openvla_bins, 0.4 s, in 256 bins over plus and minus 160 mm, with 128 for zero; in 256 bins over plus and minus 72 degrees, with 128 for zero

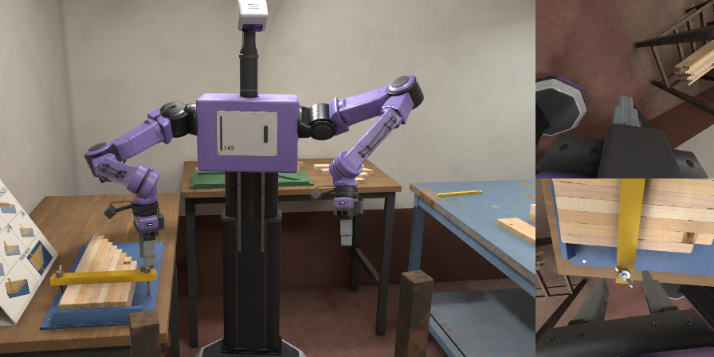R -321 209 1421, -1 97 25, -38 -24 89, 54. L 222 178 1503, 1 100 -6, -37 -6 -93, 0. Base. Camera 1530, 1 -96 -27

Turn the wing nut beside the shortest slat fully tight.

152 90 129 109 128 128 146 128 128 128 128 128 128 1 128 128 128
